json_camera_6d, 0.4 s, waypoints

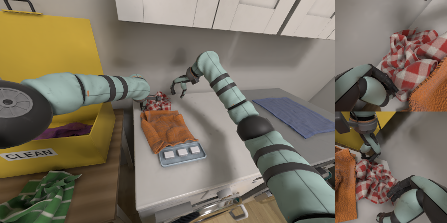R 51 -88 573, -8 77 63, -81 -42 41, 35, tips 13 16 105, 18 63 106, 4 63 105. L -125 -12 585, -8 78 63, 17 63 -76, 0, tips 10 -42 100, 18 -44 104, 2 -43 103. Base. Head -15 22. Camera 472, 8 -77 -63
{"right": {"position": [0.051, -0.088, 0.573], "rotation": [-0.582, 0.479, -0.657, -0.810, -0.417, 0.413], "gripper": 0.035, "thumb": [0.013, 0.016, 0.105], "index": [0.018, 0.063, 0.106], "middle": [0.004, 0.063, 0.105]}, "left": {"position": [-0.125, -0.012, 0.585], "rotation": [0.982, -0.047, 0.183, 0.171, 0.630, -0.758], "gripper": 0.000, "thumb": [0.010, -0.042, 0.100], "index": [0.018, -0.044, 0.104], "middle": [0.002, -0.043, 0.103]}, "base": [0.000, 0.000, 0.000], "head": [-0.262, 0.385]}

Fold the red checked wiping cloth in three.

{"right": {"position": [0.040, -0.079, 0.574], "rotation": [-0.756, 0.368, -0.541, -0.650, -0.522, 0.553], "gripper": 0.033, "thumb": [0.013, 0.017, 0.105], "index": [0.018, 0.063, 0.106], "middle": [0.004, 0.062, 0.105]}, "left": {"position": [-0.129, -0.021, 0.576], "rotation": [0.996, 0.038, 0.085, 0.042, 0.629, -0.777], "gripper": 0.000, "thumb": [0.016, -0.064, 0.087], "index": [0.016, -0.025, 0.094], "middle": [0.004, -0.037, 0.100]}, "base": [0.000, 0.000, 0.000], "head": [-0.261, 0.385]}
